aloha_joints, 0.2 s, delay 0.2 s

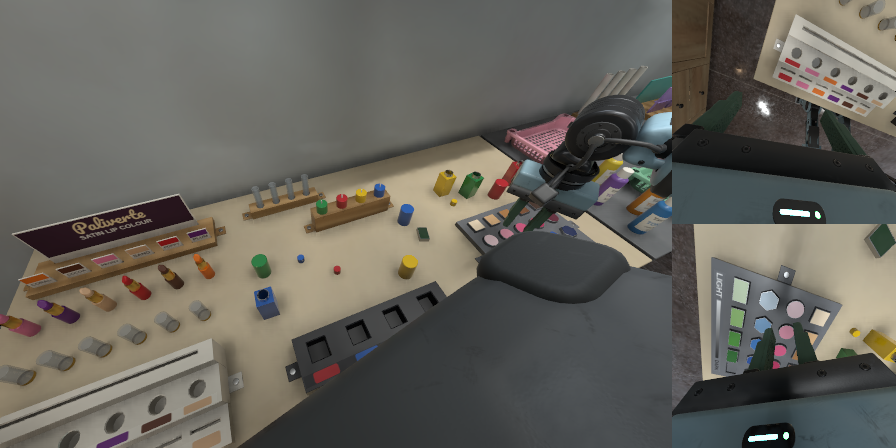R joints 108 112 -85 126 -90 81 -98, 282 -526 860, 1 1 -100, 93 37 1, 26. L joints 26 102 20 135 -71 93 -132, 335 369 978, 0 0 -100, 0 -100 0, 110. Torso joints 357. Base. Head -32 50. Camera 196 -41 1254, 55 -34 -77, -53 -85 0
[0.460, 1.774, 0.343, 2.349, -1.240, 1.615, -2.313, 1.00, 1.878, 1.961, -1.480, 2.199, -1.570, 1.409, -1.705, 0.24, 0.357, 0.000, 0.000, 0.000, -0.559, 0.872]

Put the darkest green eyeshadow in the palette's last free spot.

[0.461, 1.773, 0.343, 2.349, -1.240, 1.615, -2.313, 1.00, 1.862, 1.741, -1.400, 2.216, -1.578, 1.478, -1.771, 0.24, 0.357, 0.000, 0.000, 0.000, -0.559, 0.872]
